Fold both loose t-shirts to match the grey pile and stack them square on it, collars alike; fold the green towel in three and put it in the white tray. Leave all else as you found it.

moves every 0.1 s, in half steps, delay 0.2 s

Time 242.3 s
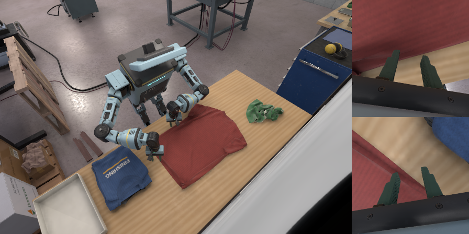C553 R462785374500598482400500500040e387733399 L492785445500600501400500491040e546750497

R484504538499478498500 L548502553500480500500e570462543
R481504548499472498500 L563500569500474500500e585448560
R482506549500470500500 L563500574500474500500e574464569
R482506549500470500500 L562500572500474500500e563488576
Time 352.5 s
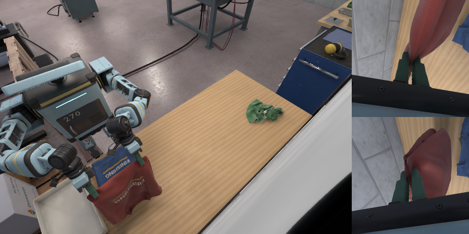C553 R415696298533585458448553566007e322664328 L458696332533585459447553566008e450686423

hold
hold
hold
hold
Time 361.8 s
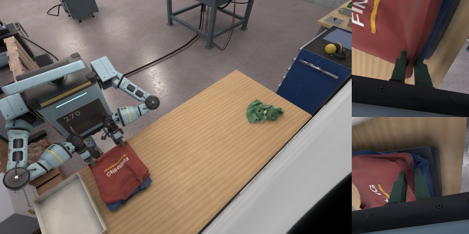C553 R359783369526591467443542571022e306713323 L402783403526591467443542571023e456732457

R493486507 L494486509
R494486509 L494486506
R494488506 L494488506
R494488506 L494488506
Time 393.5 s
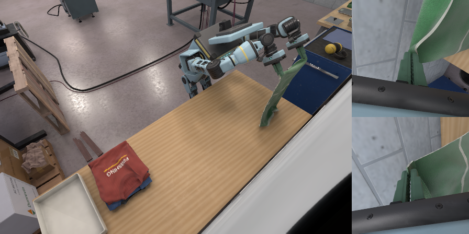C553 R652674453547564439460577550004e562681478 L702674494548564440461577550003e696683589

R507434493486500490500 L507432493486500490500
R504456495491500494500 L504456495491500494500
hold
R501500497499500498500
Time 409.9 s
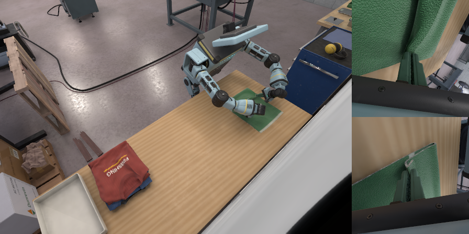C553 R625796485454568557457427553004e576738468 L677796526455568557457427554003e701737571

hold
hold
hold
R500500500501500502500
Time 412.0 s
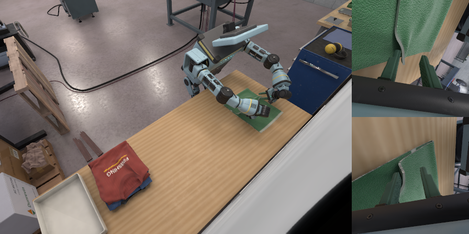C553 R629792480454567558458426552036e584734471 L681791521454568558458426553037e696734564

R509488492495500496500 L508488490497500495500
R508490490 L508490490497500495500
R508490490498500497500 L508490490496500498500
R508490490498500497500 L508490490496500498500
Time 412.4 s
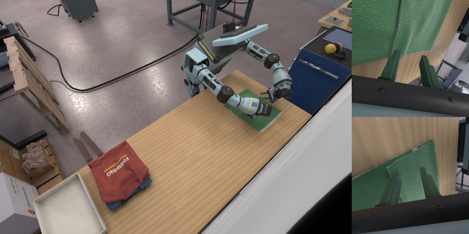C553 R631789478456570556456429555036e584732471 L683789519456570556456429555037e696732563

hold
L502498499
hold
hold
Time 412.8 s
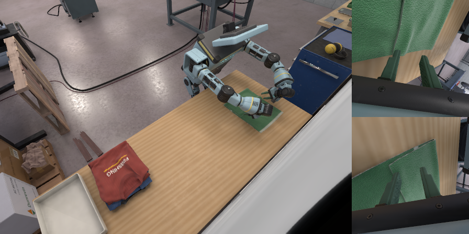C553 R632788476457572555455430556036e585731472 L684787518457572554455431556037e696730562

hold
R500498500
hold
R498498501
hold
R500500500
hold
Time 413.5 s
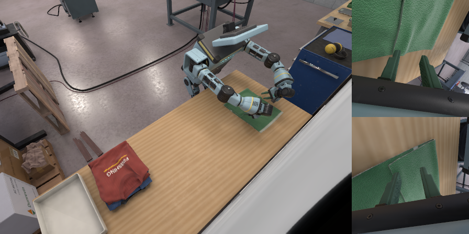C553 R632787476457571555455430556036e585730471 L684787518457572554455431556037e696730562

R503500498497500499500 L502500496499500498500
R515496483489500493500 L514496481490500492500
R528490466480500484500 L528490466481500486500
R534486457477500482500 L534486457477500482500
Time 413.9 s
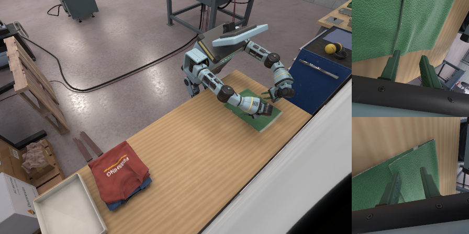C553 R632787476457572555455431556036e585730471 L684787517457572554455431556037e696730562

R536488456476500480500 L536488456477502482500
R536488456476500480500 L536488456477502482500e498470494
R535486454477500482500 L536488456477500482500
R535486454477500482500 L536486456476500480500
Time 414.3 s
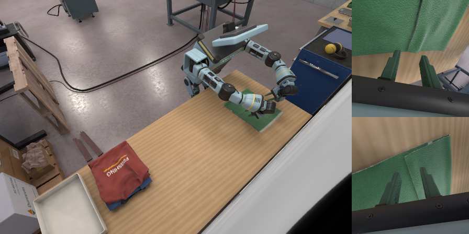C553 R639785468467585542447447566036e586725471 L691785509467584542448446566037e695726561

R536488456476500480500 L536488456476500480500
R538500455476500480500 L538500455477500482500
R537514453477500482500 L538514455478500483500
R538520452479502482500 L538522455479500482500
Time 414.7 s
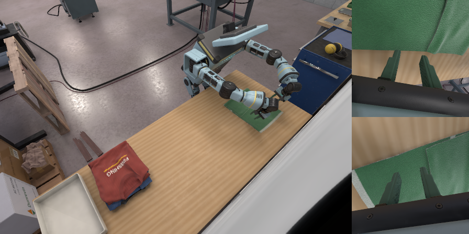C553 R646782458479594526441467574036e586720471 L699782499480594526442467574037e695721560

R539520454479500482500 L539522454478500481500
R539520454477500482500 L538520452477500482500
R536518456478500483500 L537518458478500483500
R523510473486500490500 L523510473486500490500
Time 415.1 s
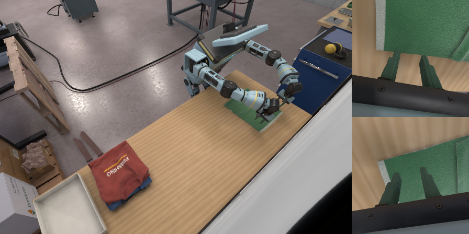C553 R654785448492599510438487578036e589721473 L707786489492599510439487578037e693722558

R509504492 L508504490
L501500497499500498500
hold
R500504500 L500502500
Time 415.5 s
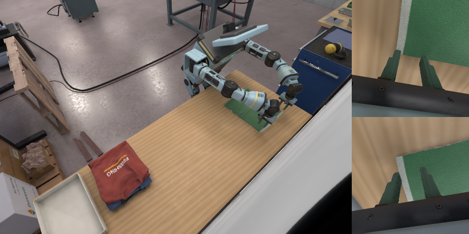C553 R659788442500600499438500578036e590722475 L712788483499600500438499579037e692723557

R502518499 L501516502
R502532499502500499500 L503532501
R502538499 L502540499
R502538499 L503538498e485516488
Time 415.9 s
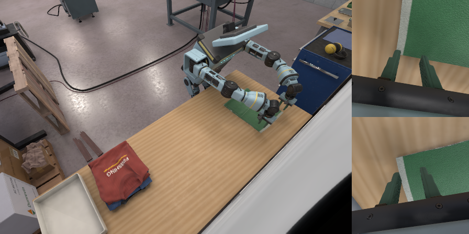C553 R659789442500600499438500578036e591723475 L712789483500600500438500579037e692724557

R503540498 L503538498501500497500
R503536498 L503534498
R502524499 L502522499
R500508500
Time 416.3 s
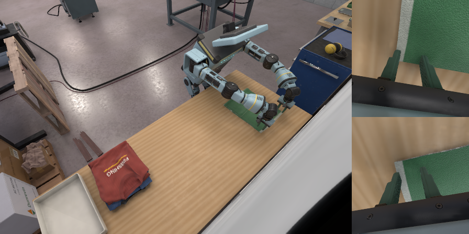C553 R659797441500600500438500578036e593728478 L712798483500600500438500579037e689728555

L500500500
hold
hold
R500502500 L500502500
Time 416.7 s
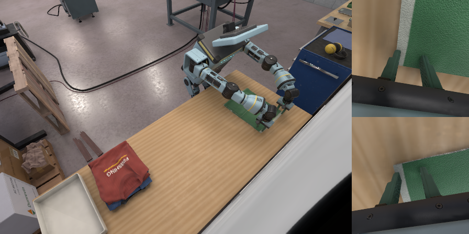C553 R660800441500600500438500578036e594730479 L713800483501600500438500579037e688730554

R500506500 L500506500
R500508500 L500508500
R500506500 L500506500
R500506500 L500506500
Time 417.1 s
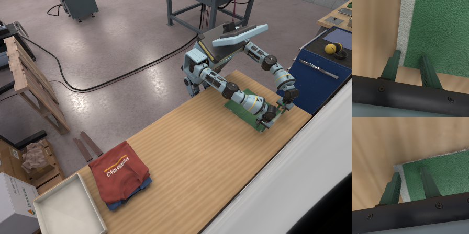C553 R660801441500600500438500578036e594731479 L713801483501600500438500579037e687730554

R500506500 L500508500
R502506499 L500508500
R502508499
R500510500
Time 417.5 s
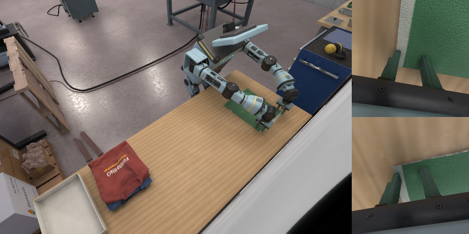C553 R659802441500600500438500578036e595731480 L713802483501600500438500579037e687731554

hold
R500508500
hold
L500508500
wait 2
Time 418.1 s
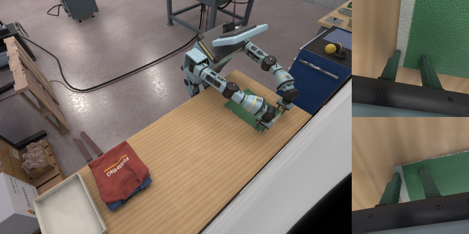C553 R660803441500600500438500578036e596732481 L713802483501600500438501579037e687731554

R500508500500500500490 L500508500500500500490
R500508500500500500490 L500508500500500500490
R500508500500500500490 L500508500501500502490
R499506498500500500490 L500508500501500502490
R499508498500500500490 L500508500500500500490
R499508498500500500492 L500508500500500500491
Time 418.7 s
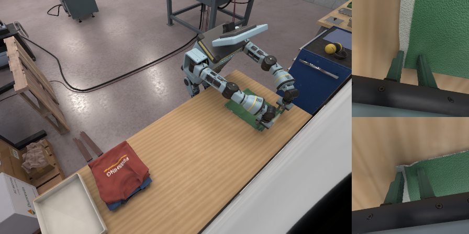C553 R660803441500600500438501578024e595732480 L713802483501600500438500578025e687731554

R499508498500500500493 L501508502500500500492
hold
hold
hold
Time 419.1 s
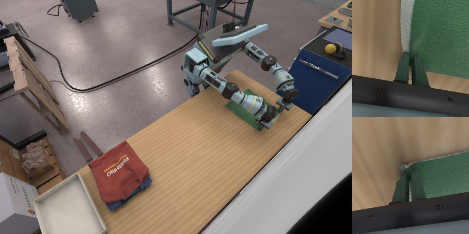C553 R660803441501600500438501578006e595732480 L712802483501600500438501578007e687731554

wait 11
L502510499
hold
L501508502
hold
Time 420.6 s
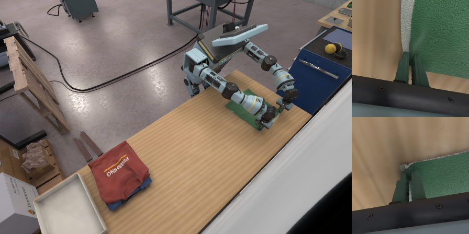C553 R660803441501600500438501578006e595732480 L712802483501600500438501578007e687731554

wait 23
L501510502
hold
hold
hold
L501508502
hold
hold
hold
hold
hold
L501510502
hold
hold
L501508502
hold
hold
R497494502497502499500 L498496504499500498500
R494478506495502496500 L495482508497500495500
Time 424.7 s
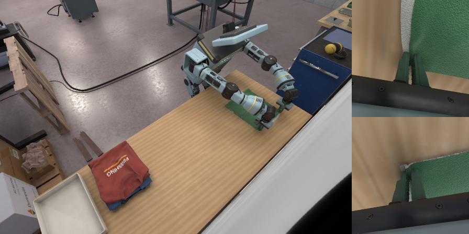C553 R660803441501600500438501578006e595732480 L712802483501600499438501579007e687731554

R491466508494500494495 L493470511494500494500
R490462511492500495500 L491466513492500495495
R486464516491500494500 L487466517491498494500
R483466518489500490500 L484468520489500490500
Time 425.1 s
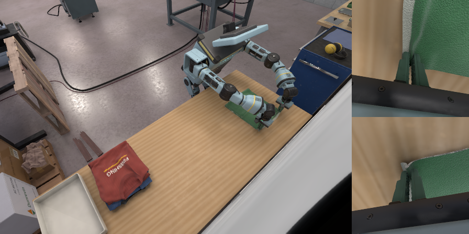C553 R659799442503600497438504579006e587727473 L712798484503600497438504578006e694727560

R480468520486500490500 L481468522486500490500
R479466523486500490500 L481468522486500490500
R480466524486500490500 L482468523487500491500e527464542
R482468523489500490500 L480466524487500491500
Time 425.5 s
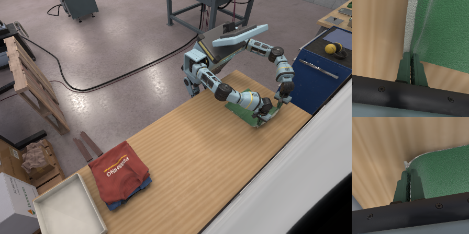C553 R655791446509599488439515578004e577719465 L708791488510599489438515577004e703720570

R482468523489500490500 L479466523486500490500
R481466522486500490500 L481466522486500490500
R481466522486500490500 L481466522488500489500
R482470521487500491500 L482470521489500490500
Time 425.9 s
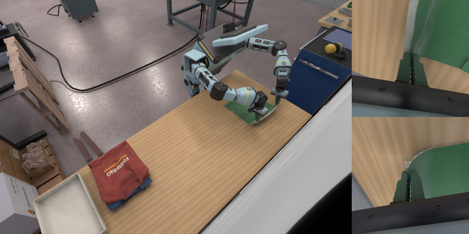C553 R651784452517596479440527576004e568713461 L704784494517596479440527575004e709713579

R488482515491500494500 L490482514492500495500
hold
hold
hold
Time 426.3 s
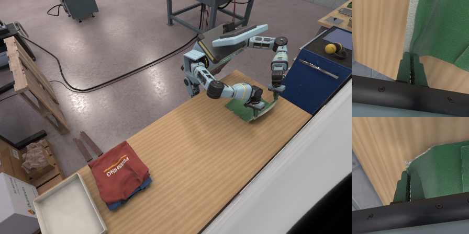C553 R648778456523593471442537573004e562708460 L701778498523593471442537573004e711709585

hold
hold
L500500500 B498500500
B489500500
L498498501499500498500 B474500500
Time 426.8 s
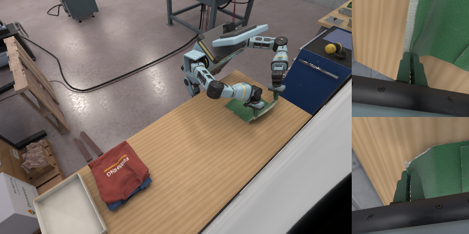C553 R648778456523593471442537573004e562708460 L701778498523593471442537573004e711709585

B460500500
B454501500
L498496504 B457501500
B470500500
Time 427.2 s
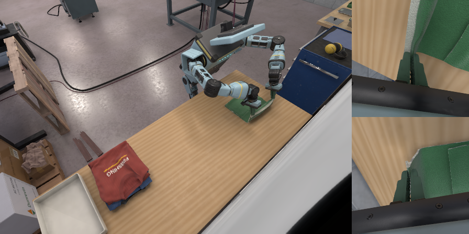C553 R642778463523593471442537573004e556708467 L695778505523593471442537573004e705709593

B487500500
hold
hold
hold
